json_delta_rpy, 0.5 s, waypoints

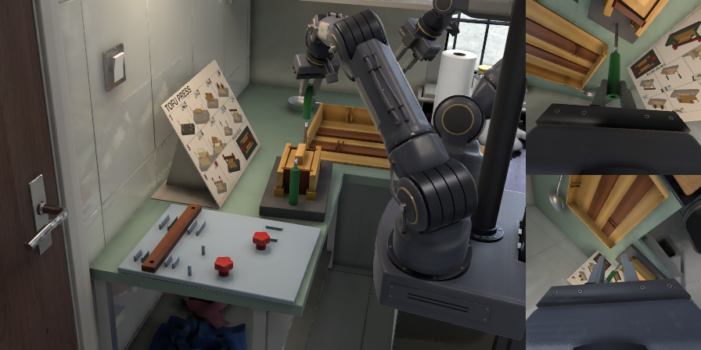R 252 -433 1114, 50 -16 -85, -68 54 -50, 29. L 466 -328 1046, 30 -41 -86, 81 59 0, 22. Base. Camera 2 1231 1598, 32 -84 -45, -93 -37 3

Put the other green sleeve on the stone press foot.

{"right": {"position": {"x": -0.1, "y": 0.0, "z": 0.0}}, "left": {"position": {"x": -0.6, "y": 2.0, "z": -68.8}, "grip": 0.16}, "base": {"forward": -0.1, "left": 0.1, "turn_left": 0.0}}
